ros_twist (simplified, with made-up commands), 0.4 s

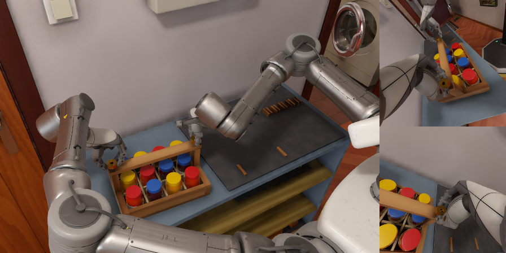R 591 23 179, 0 1 -100, 86 -51 0, 23, tips 15 28 134, 25 68 136, 7 68 135, -12 47 60. L 671 290 178, 1 0 -100, 10 100 0, 23, tips 15 -30 134, 26 -70 135, 6 -69 135, -11 -46 60. Base. Camera 18 555 944, 55 -49 -68, -65 -76 2

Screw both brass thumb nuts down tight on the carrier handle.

right_twist: {linear: {x: 0.000, y: 0.002, z: -0.001}, angular: {x: 0.01, y: 0.01, z: -1.58}}
right_gripper: {position: 0.008}
right_thumb: {thumb_x: 0.000, thumb_y: 0.000, thumb_z: 0.000}
right_index: {index_x: 0.000, index_y: 0.000, index_z: 0.000}
right_middle: {middle_x: 0.000, middle_y: 0.000, middle_z: 0.000}
right_ring: {ring_x: 0.000, ring_y: 0.000, ring_z: 0.000}
left_twist: {linear: {x: 0.001, y: -0.001, z: -0.002}, angular: {x: 0.01, y: 0.00, z: -2.01}}
left_gripper: {position: 0.008}
left_thumb: {thumb_x: 0.000, thumb_y: 0.000, thumb_z: 0.000}
left_index: {index_x: 0.000, index_y: 0.000, index_z: 0.000}
left_middle: {middle_x: 0.000, middle_y: 0.000, middle_z: 0.000}
left_ring: {ring_x: 0.000, ring_y: 0.000, ring_z: 0.000}
cmd_vel: {linear: {x: 0.000, y: 0.000}, angular: {z: 0.000}}
